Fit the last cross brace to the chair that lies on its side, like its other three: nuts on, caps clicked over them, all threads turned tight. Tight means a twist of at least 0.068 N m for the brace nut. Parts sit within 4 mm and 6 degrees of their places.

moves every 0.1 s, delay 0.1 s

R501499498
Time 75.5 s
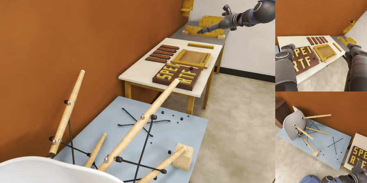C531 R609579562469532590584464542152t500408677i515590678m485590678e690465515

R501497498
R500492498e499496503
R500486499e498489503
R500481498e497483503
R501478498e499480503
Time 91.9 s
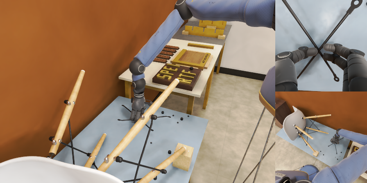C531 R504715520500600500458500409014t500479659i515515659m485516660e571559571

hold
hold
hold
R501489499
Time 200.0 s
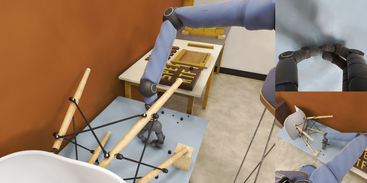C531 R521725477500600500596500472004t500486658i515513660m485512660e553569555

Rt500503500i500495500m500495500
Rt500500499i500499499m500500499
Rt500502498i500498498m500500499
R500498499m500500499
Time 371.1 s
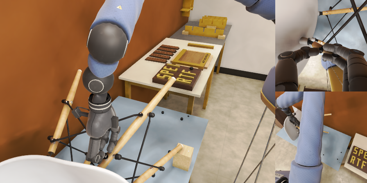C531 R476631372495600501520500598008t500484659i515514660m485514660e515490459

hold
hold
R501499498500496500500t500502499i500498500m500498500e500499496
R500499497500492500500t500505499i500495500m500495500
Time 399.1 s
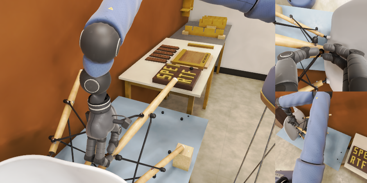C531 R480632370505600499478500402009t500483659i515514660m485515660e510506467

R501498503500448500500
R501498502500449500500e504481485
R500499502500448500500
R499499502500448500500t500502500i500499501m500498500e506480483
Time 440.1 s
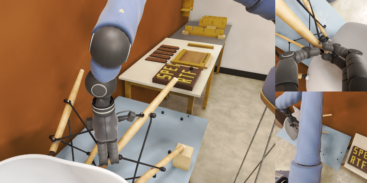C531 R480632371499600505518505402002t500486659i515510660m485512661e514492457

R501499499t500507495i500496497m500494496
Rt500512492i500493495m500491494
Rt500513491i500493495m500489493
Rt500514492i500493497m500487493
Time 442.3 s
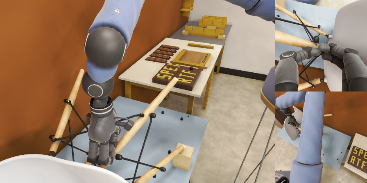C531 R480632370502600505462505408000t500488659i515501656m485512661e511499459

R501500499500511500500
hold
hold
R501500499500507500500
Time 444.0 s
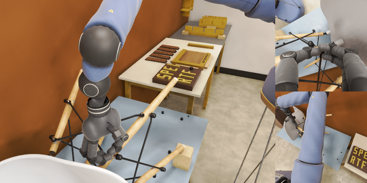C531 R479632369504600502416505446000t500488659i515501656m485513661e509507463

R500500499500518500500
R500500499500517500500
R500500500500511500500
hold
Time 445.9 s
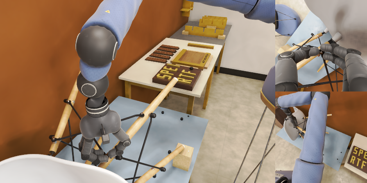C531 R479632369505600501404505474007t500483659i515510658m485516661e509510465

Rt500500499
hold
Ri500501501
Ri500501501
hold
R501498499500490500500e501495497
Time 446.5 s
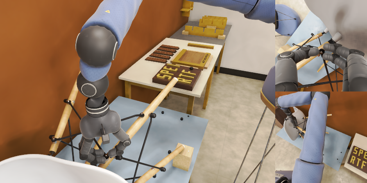C531 R479632369505600501404505473009t500484658i515514660m485515660e509510465

R502498500499471500500
R503498500499458500500e503486494
R503499501498453500500
R503498502498452500500e504484495
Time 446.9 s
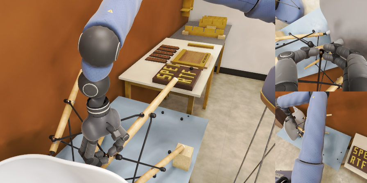C531 R480632369504600502430504429009t500484658i515514660m485515660e510504463

R503499503498452500500
R503498502498452500500e505482493
R502499502498452499500
R501498502499452499500
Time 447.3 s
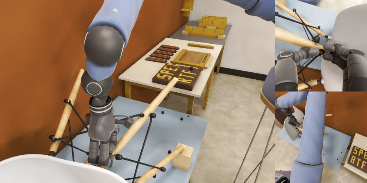C531 R480632371503600502501502400009t500484658i515515660m485515660e512496461

R501499502499452499500e505484489
R501498502500452501500
R501498502501452504500
R501499501501462505500e507482489
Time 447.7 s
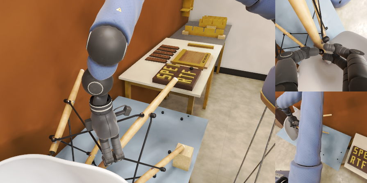C531 R480632372500600503558503419009t500484658i515515660m485515660e515488456

R501499501501481504500
hold
R501499499500500500500
hold
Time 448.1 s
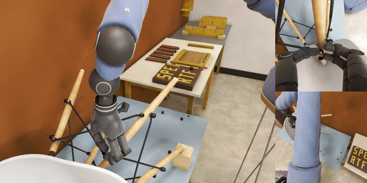C531 R480632373496600504571506430009t500484658i515515660m485515660e516485455

hold
R501499499
Rt500504500i500496500m500495499
Rt500505500i500495500
Ri500495500m500495500
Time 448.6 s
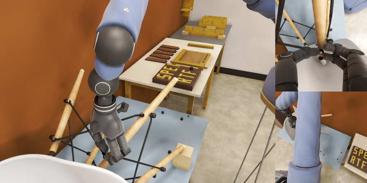C531 R480632373496600504571505430005t500486658i515513660m485513660e516485455

Rt500504500i500495500m500500501
Rt500503500m500501500
Rt500499500i500500499m500499499
Rt500503498i500497498m500494497
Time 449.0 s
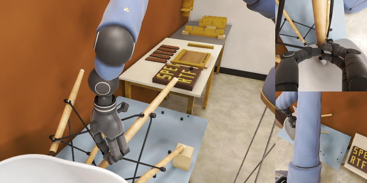C531 R480632373496600504571505430000t500489658i515508660m485512661e516485455

Rt500508494i500494496m500490495
hold
R501499498500501500500i500495497m500490495
R501499498500508500500t500510494i500496498m500489495
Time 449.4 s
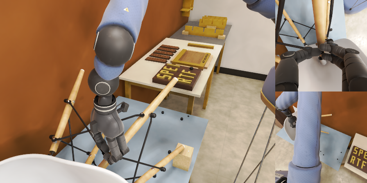C531 R480632373496600504571505429000t500489658i515503657m485512660e516485455

R501499498500515500500m500488494
R502499498500519500500t500512493i500496498m500487494
R502500498500518500500t500512492i500495498m500486493
R502500498500512500500t500513491i500495497m500485492
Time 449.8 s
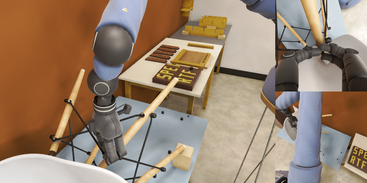C531 R480632372497600504552505415000t500490658i515502657m485512661e515488456

Ri500495497
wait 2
Rt500507496i500498499m500492497
Rt500501500i500500501m500499500
R501500499t500498500i500502500m500501500
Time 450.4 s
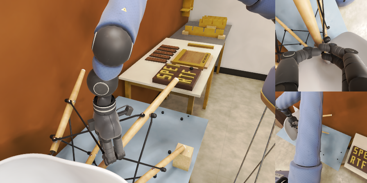C531 R480632372498600504549505413000t500489659i515502658m485512661e515489457

Rt500497500i500503500m500503500
Rt500496500i500504499m500505500
Rt500496500i500510501m500503499
Rt500496501i500509502m500501499
Rt500496501i500507502
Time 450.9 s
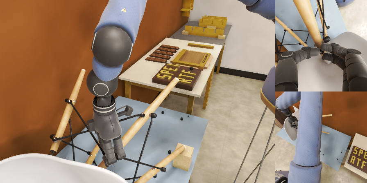C531 R480633372498600504549505413006t500485658i515511658m485516660e515489456

Rt500498501i500504502m500499500
hold
Rt500501500
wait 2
R502498498500506500500
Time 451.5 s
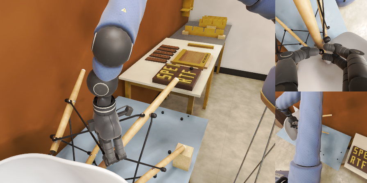C531 R480633372498600504549505413008t500484659i515514660m485515660e515489456

R502498498500512500500
R502499498500510500500
hold
hold
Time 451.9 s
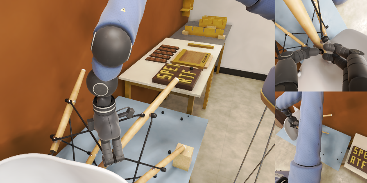C531 R480632372498600504538505408008t500484659i515514660m485515660e514491457

hold
R501499500
R501499500501500501500t500504500i500496500m500496500
Rt500505500i500495500m500495500
Rt500505500i500495500m500495500
Rt500499500i500495500m500498500
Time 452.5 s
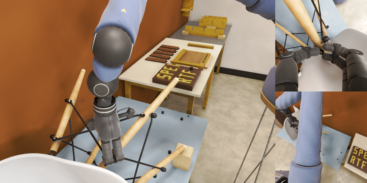C531 R480632372497600505538506408002t500487659i515511660m485512661e514490457

Rt500504496i500498498m500496497
Rt500509493i500495496m500492495
Rt500514491i500493494m500489493
Ri500494496
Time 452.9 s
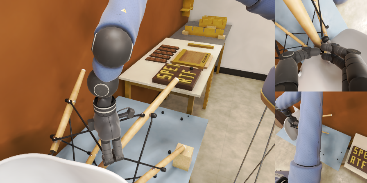C531 R480633372498600505538506408000t500487659i515506657m485512660e514490457

Ri500495498m500487493
Rt500513492m500485493
hold
R501499498500501500500t500514491i500497499m500485492
R501499498500507500500e498505498
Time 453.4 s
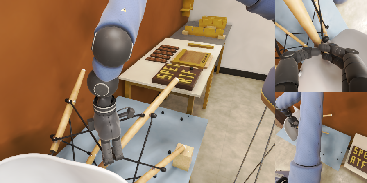C531 R480632372498600505536505407000t500488659i515501656m485513661e514490457

R501500498500515500500
R501500498500518500500
R501500498500518500500e497508500
R501500499500512500500
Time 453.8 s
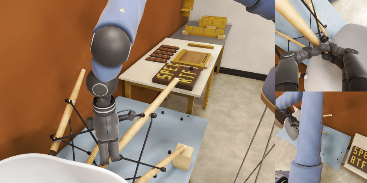C531 R480632372499600505515505401000t500488659i515501656m485513661e513493458

hold
hold
R501500499501507500500
R501500498501514500500
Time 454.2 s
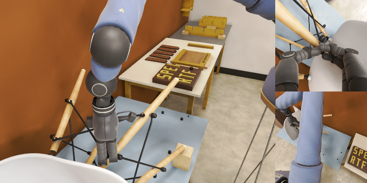C531 R480632372499600505508505400000t500488659i515501656m485513661e513493458

R501500498500517500500
R501500498500518500500
R500500498500518500500
R500500498500516500500
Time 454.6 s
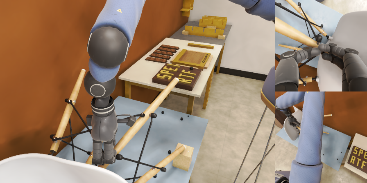C531 R480632371501600505482505402000t500488659i515501656m485513661e512497459

R501500498501510500500
hold
R501500499500501500500
hold
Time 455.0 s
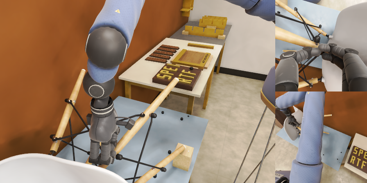C531 R480632371501600505474505404000t500488659i515501656m485513661e512498459

R500500499500501500500e500501498
R500500499500507500500e499503498
R500500498500514500500
R500500498500517500500
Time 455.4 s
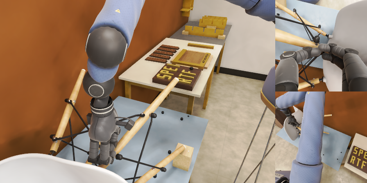C531 R480632371502600505464505407000t500488659i515501656m485513661e511499460

R500500498500517500500
R500500498500518500500
R500500499500517500500m500483491
R500500499500511500500
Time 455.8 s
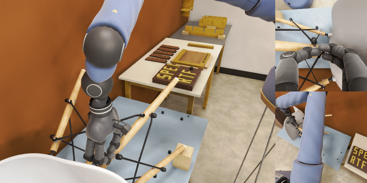C531 R480632370503600504442505419000t500488659i515501656m485513661e510502461

hold
hold
R501500499501507500500e499503496
R500500499501514500500
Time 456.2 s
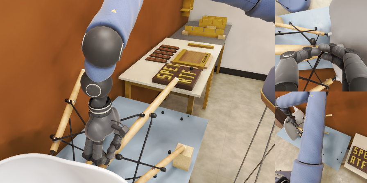C531 R480632370503600504436505423000t500488659i515501656m485513661e510503461

R500500499500517500500
R500500499500517500500
R500500499500518500500e498508502
R500500499500517500500
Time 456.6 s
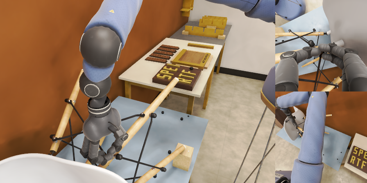C531 R480632370504600503419505441000t500488659i515501656m485513661e510505463

R501500499500511500500
R501500500
hold
hold
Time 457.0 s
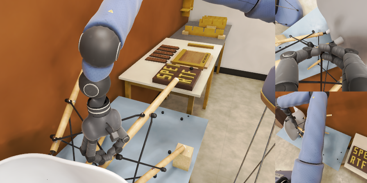C531 R480632370504600503414505449000t500488659i515501656m485513661e509506463

R501499499500507500500
R500499499500515500500
R500500499500518499500
R500500499500517500500
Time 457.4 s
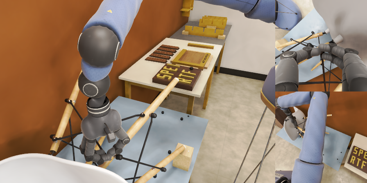C531 R479632370505600502407505465000t500488659i515501656m485513661e509509465

R501500499500511500500
Re500500499
hold
hold
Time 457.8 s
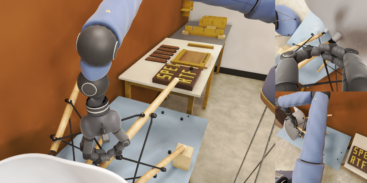C531 R479632369505600501404505474000t500488659i515501656m485513661e509509465

Rt500510494i500498499m500487493
Rt500504498i500499500m500495498
Rt500499500i500501500m500501500
Rt500498500i500502500m500502500
Rt500496500i500504500m500504500
Rt500495500i500508501m500504500
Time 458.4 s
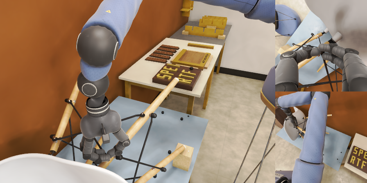C531 R479633370505600501404505474000t500487659i515503656m485514661e509509465

Ri500509502m500501499
Rt500499499i500508503m500499499
R501498499
Ri500503502
